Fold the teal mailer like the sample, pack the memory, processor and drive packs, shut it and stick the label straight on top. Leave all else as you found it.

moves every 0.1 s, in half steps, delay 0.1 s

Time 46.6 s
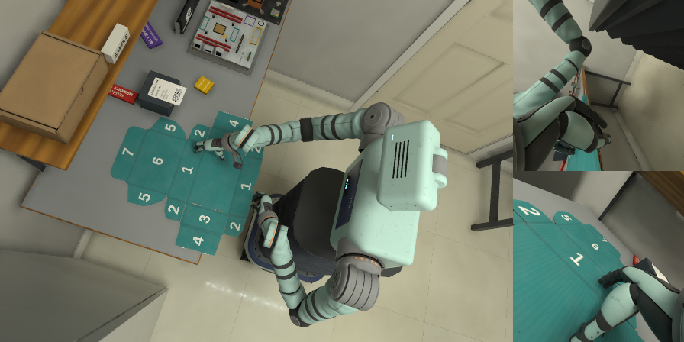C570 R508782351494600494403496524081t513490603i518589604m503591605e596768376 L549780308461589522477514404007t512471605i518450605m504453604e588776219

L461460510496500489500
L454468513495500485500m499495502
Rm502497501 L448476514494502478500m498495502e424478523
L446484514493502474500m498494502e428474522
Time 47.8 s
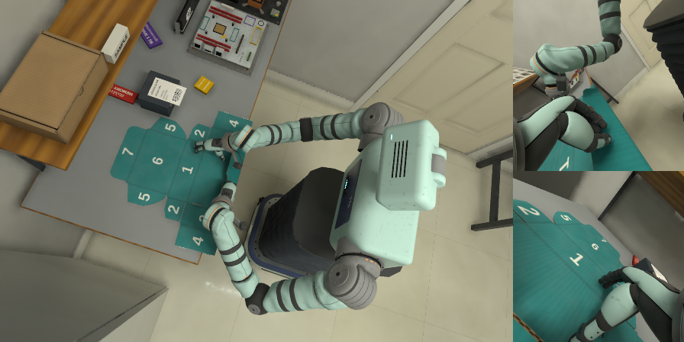C570 R508782351494600494403495524081t513489603i518589604m503590605e596768376 L525773313506599513477514404010t512471605i518450605m503448606e549763230

L489506502m500500501
hold
Lm499500501
Rm502495501
Rt498501500
Lm499501501
Rm502494502 Lm499501500
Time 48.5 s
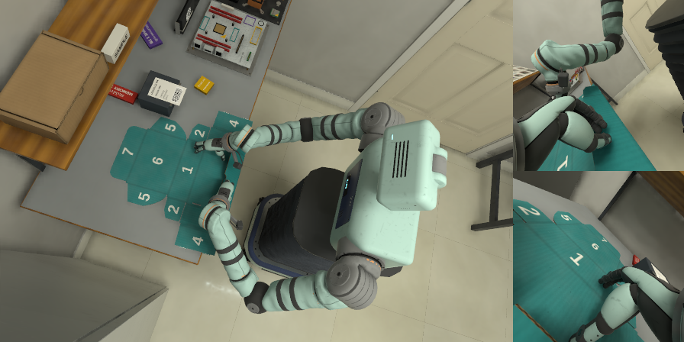C570 R509782351494600494403496524081t513489603i518589604m503591605e596768376 L524773314508599513477514404009t512471605i518450605m504449606e548762231

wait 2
Rt498501500 Lm498501500
Rt498502500
Rm502493501
Rt497503500 Lm499501500
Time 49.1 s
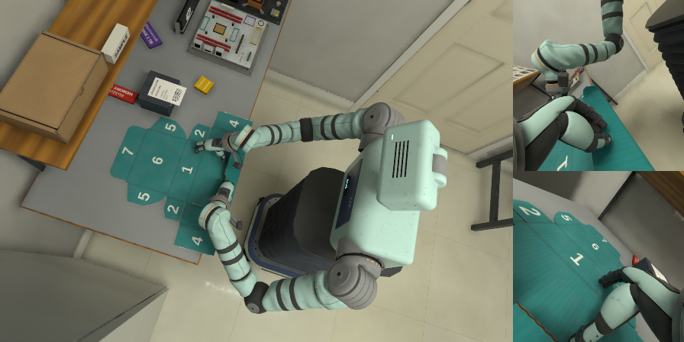C570 R509782351494600494403496524081t514489603i518589604m503591605e596768376 L524773314508599513477514404009t512471605i518450605m503450605e548762231

Rt497504500
hold
Rt497505501 Lm500502500
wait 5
Rm500495502
Rm500496502
Rm499496502
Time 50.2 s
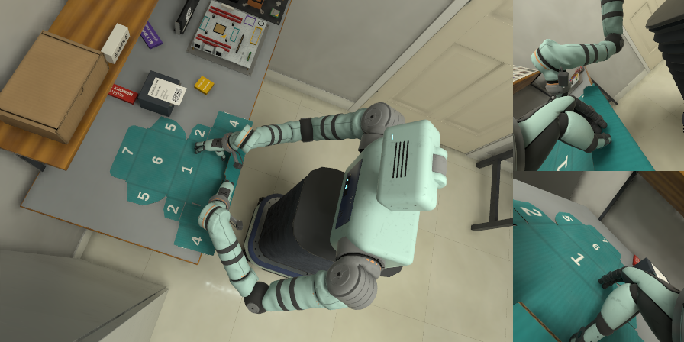C570 R509782350494600494403496524081t513490603i518589604m505589605e596768376 L524773314508599513477514404009t512471605i518450605m503450605e548762231

hold
hold
Rm499497501 Lm500503500
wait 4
Lm499503499
Rm499498500
hold
Lm500503499
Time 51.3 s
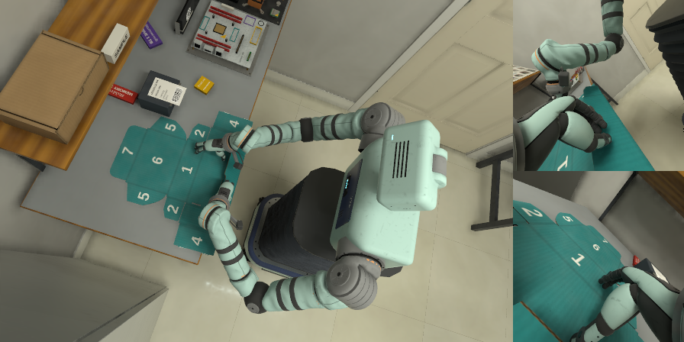C570 R509782350494600494403496524081t513490603i518589604m504589605e596768376 L524773314508599513477515404009t512471605i518450605m503450606e548762231

Rt499504500m499498501
hold
Lm500503499
hold
Rm499498501
hold
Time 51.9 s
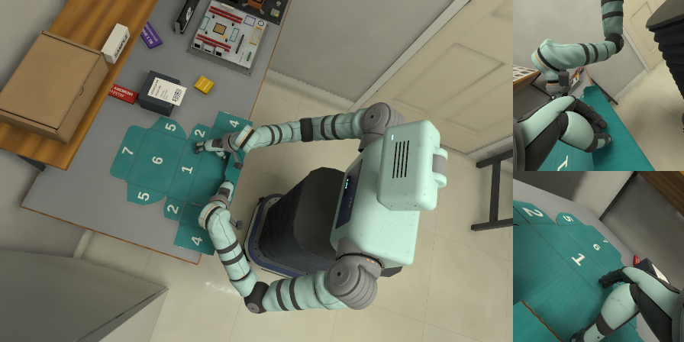C570 R509782350495600494403496523081t513490602i518589604m504589605e596768376 L524773314508599513477514404009t512471605i518450605m504450605e548762231

L496498497498498502500m500503499
L502480490499498506500
Rm498498502 L506460481502496509500e500494480
L506448469504494509500e500492467
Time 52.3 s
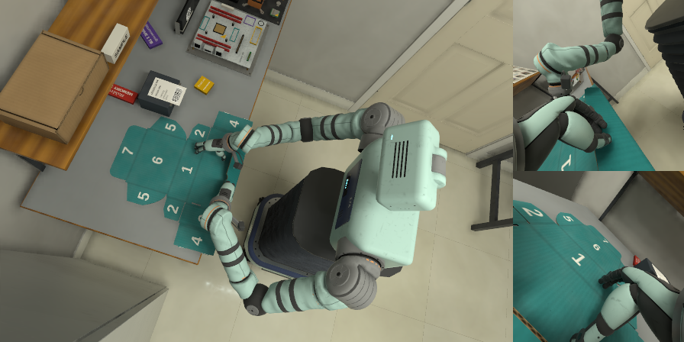C570 R509782350495600494403496523081t513490602i518589604m504589605e596768376 L524770312505599513477514404008t512471605i518450605m504452605e548761230

Rm499499502 L495454464505490505500e501490464
L473476474510482492500m500499500
R502514502 L454496485512476482500m500498501
R502492500500500500500t500504501m499500500 L449508490512474480500
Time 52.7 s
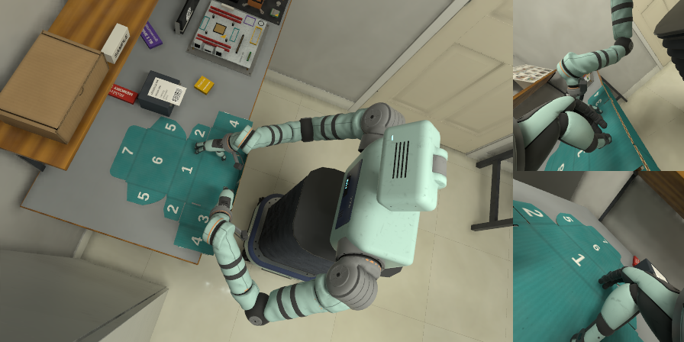C570 R509782350494600494403495523081t512490602i518589604m503589606e596768376 L521763306504598520488520403008t513471605i518450605m504452604e549760224

R509474486501502506500e502500502 L449510492513472478500
R528464451504504521500t501499501m500500499e513506505 L451508490513472478500m500499500
R550468422508504532500t501497500m501501499e531518490 L455508489514472480500
R559476412509504535500t501496500e529516490 L457508489514472482500
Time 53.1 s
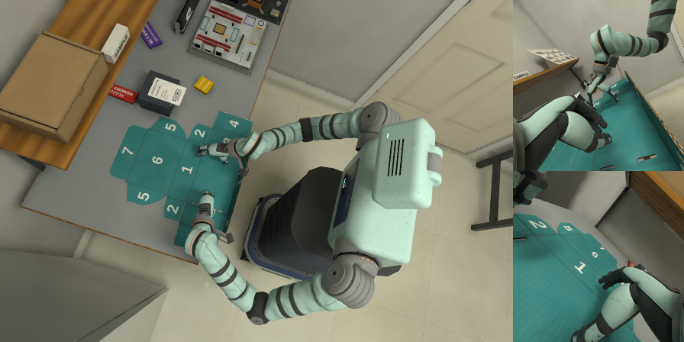C570 R512777343484599497404485525081t512492603i518589604m502589606e597769376 L509765304516594532513530405009t513471605i518450605m504451605e551762223

R550482426506504530500e519510496 L453510488512474480500
R526492464e509504498 L451512490512474480500
R506500493500500502500 L449512492512472480500
R502500500500500500500 L451512492512472480500
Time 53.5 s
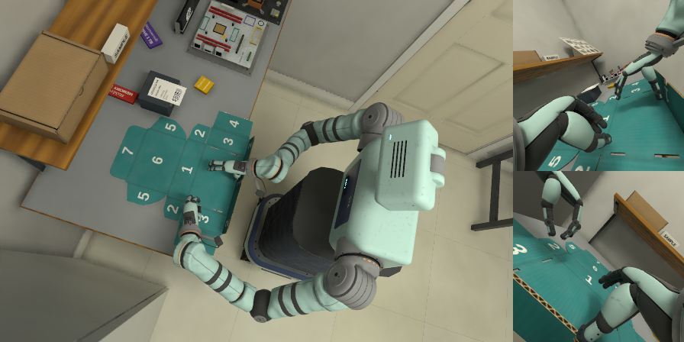C570 R520774331467594502409468526081t513489603i518589604m503590605e602772374 L498768302522587545537535414009t513471605i518450605m504450605e553764225

L455510491512474480500
L455508491512472480500
R502498500 L453510490512472480500e500506522
L453510490512474480500
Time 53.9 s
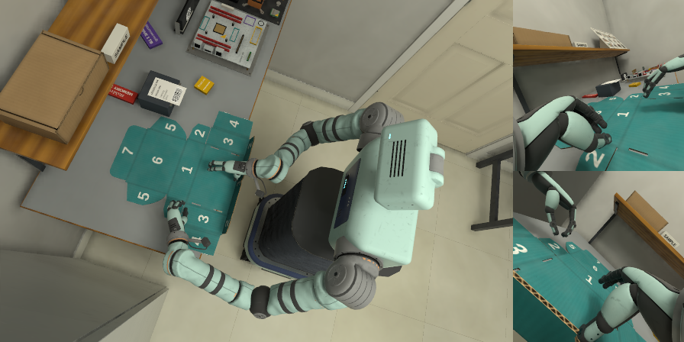C570 R520774331467594502409468526081t513489603i518589604m503590605e602772374 L486770299525576560562535430009t513471605i518450605m504450605e552765229

L453510492514472480500
L455510491512472480500
L455510491512472480500
L455508491512472480500
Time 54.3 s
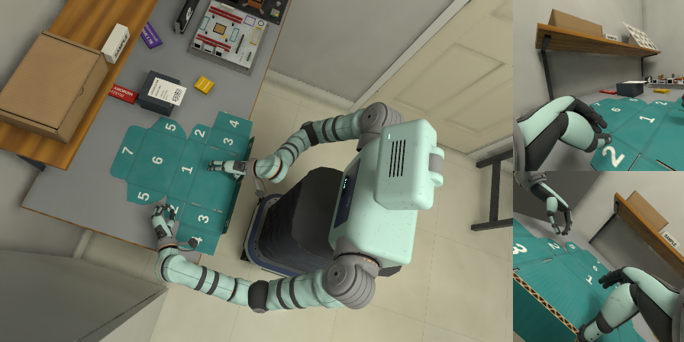C570 R520774331467594502409468526081t513489603i518589604m503590605e602772374 L476773298524566571578530446009t513471605i518450605m504450605e551764231

L455510491512474480500
L455510493512472480500
L455510493512472480500
L455510491512472480500
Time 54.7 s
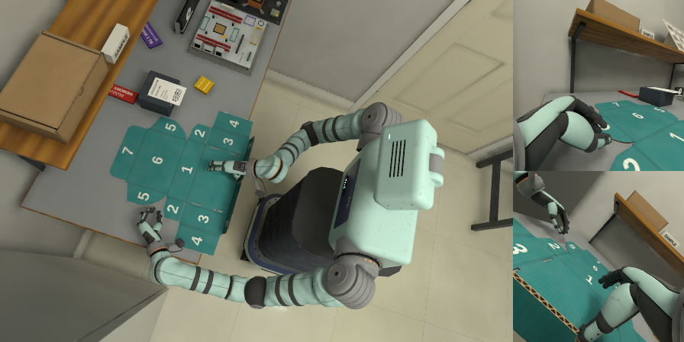C570 R520774331467594502409468526081t513489603i518589604m503590605e602772374 L465775296518555582592521466009t513471605i518450605m504450605e549763235

L463506492509476484500
L482502498506488491500
hold
hold
